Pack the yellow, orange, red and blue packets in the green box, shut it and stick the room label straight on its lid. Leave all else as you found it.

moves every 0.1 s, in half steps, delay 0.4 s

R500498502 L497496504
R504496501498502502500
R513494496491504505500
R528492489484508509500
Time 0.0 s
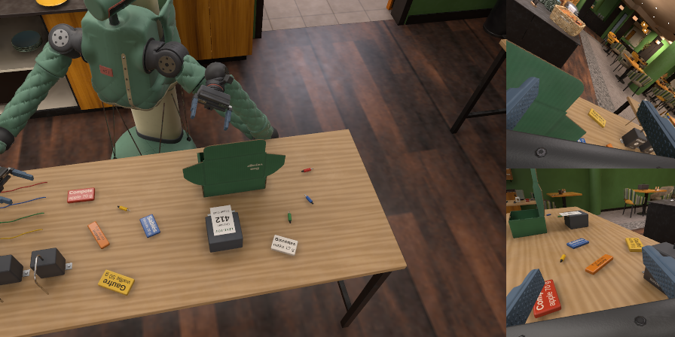C555 R313820443597507476477479405110e226887555 L473775484493510401410457502110e528881561

R542488479477514514500
R549482476471516515500
R551480476469516517500
R547476476467518517500
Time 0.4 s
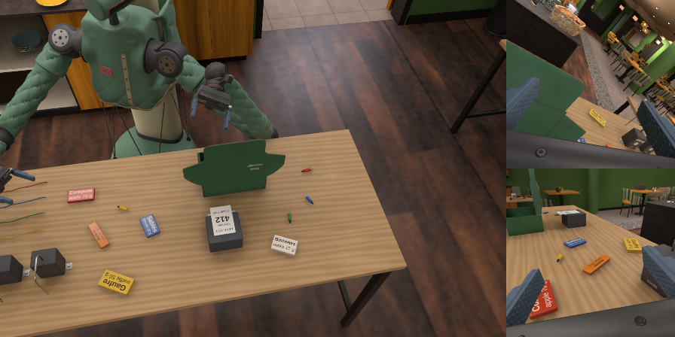C555 R315820442596508473476475406110e226887554 L472775484493510401410457502110e528880561

R544470477467518515500
R542466479467518515500
R538464480467516515500
R535460484467516515500
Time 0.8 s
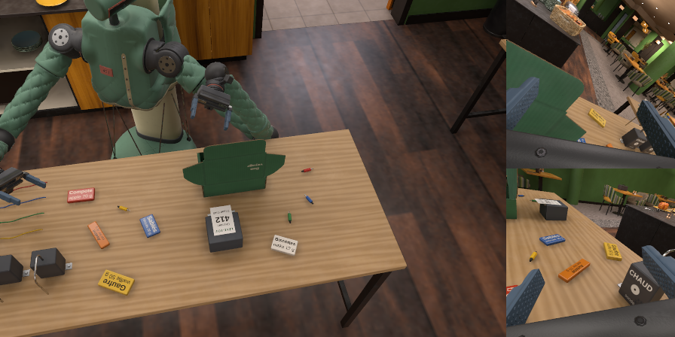C555 R325817436591512461470453417110e229884550 L473775484493510401410457502110e528880561

R535458486465516512500
R535454488465516512500
R532450489465516512500
R532448493463516512500
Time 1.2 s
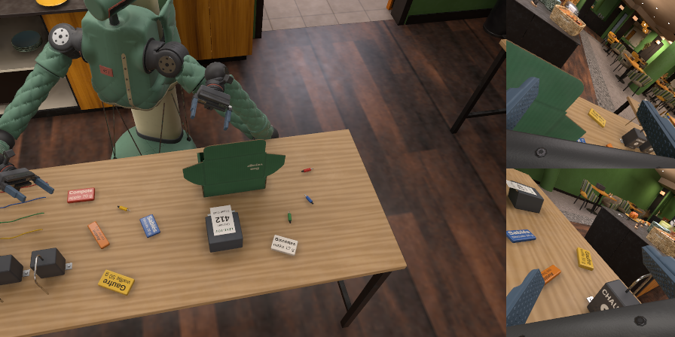C555 R334810431584510447467431435110e232881545 L472775484493510401410457502110e529880561

R529450495463514512500
R527448496465514512500
R526446500465514512500
R528448503465512512500
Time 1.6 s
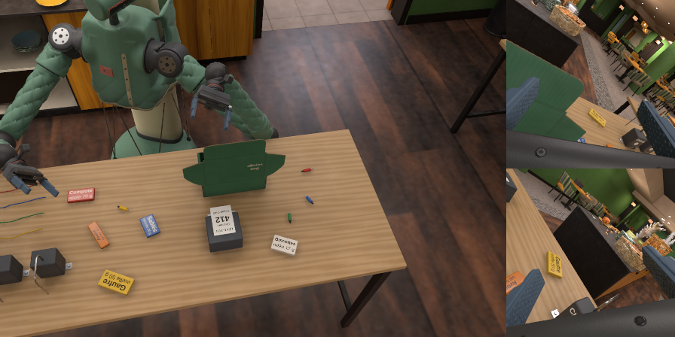C555 R342801428576503436469415459110e236878540 L473775484493510401410457502110e529880561

R530448505463510512500e526490480
R527448507463510512500e523490482
R527450511463510512500e525492482
R526450513463510514500e525492482
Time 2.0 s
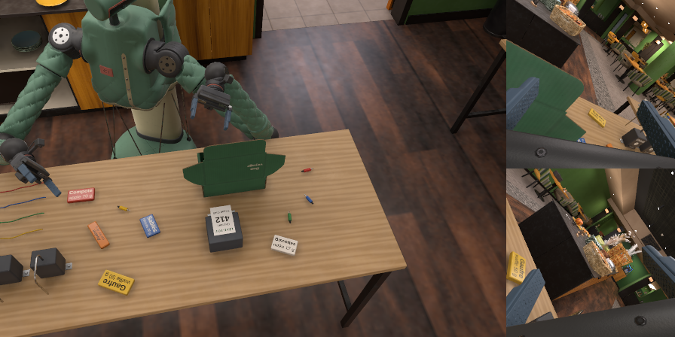C555 R348790427570492429474405485110e242876535 L472775484493510401410457502110e529880561

R526454513463510514500e521490483
R526454513463508514500
R526460513465508514500
R524462514463506514500
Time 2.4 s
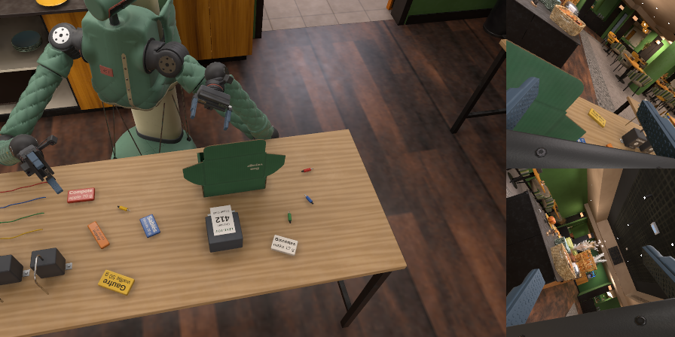C555 R354780428566479428483402513110e247874532 L472775484493510401410457502110e529880561

R524466516463506516500
R520472514465506516500
R520476514465504516500
R514482511465504516500
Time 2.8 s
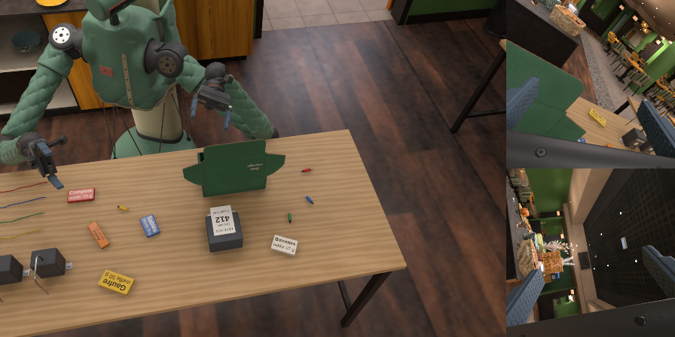C555 R361772430564467431495408539110e250872529 L472775484493510401410457502110e529880561

R509488508464504518500
R505494505464502518500
R500496502464502518500
R496498499466502519500
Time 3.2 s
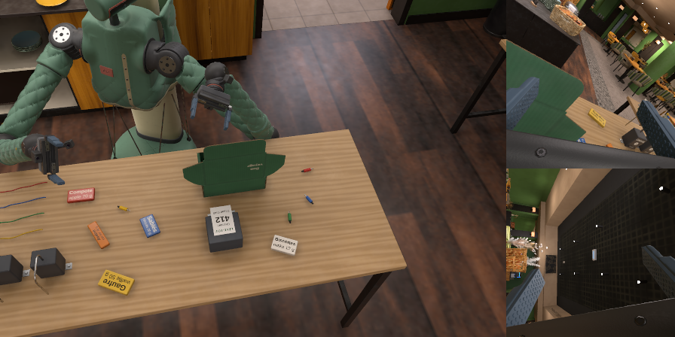C555 R365766433567457439507422562110e249867527 L472775484493510401410457502110e529880561

R496498501466504519500
R494496501464504518500
R495496503464502518500
R493494503464502518500
